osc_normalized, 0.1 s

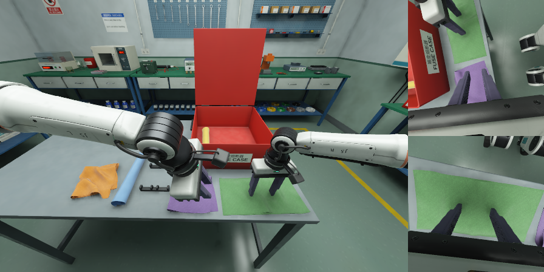R 463 -228 822, 0 0 -100, -3 100 0, 73. L 395 -8 950, 24 -30 -92, -96 7 -27, 30. Base. Head 0 36. Camera 157 0 1318, 81 0 -59, 0 -100 0

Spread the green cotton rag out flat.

[0.001, -0.035, 0.025, 0.000, 0.000, 0.000, -0.07, 0.000, 0.000, 0.000, 0.000, 0.000, 0.000, 0.53, 0.000, 0.000, 0.000, 0.000, 0.000]
